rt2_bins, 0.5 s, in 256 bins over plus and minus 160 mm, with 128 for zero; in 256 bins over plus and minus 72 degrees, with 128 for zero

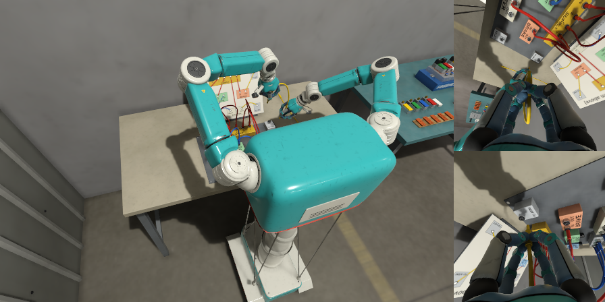R 482 -173 136, 30 44 -84, -35 87 33, 4, tips 0 -9 122, 8 0 123, 0 8 122, -10 0 122. L 408 -29 359, 16 -26 -95, 27 94 -22, 1, tips 0 2 120, 6 0 123, 0 -12 121, -12 0 121. Base. Camera -358 424 1075, 58 -20 -79, -31 -95 1

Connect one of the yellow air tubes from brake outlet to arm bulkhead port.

0 152 139 140 118 141 116 255 127 127 129 128 128 128 127 128 128 128 128 128 136 108 39 109 115 177 255 128 124 123 123 128 119 128 133 121 134 128 121 128 128 128
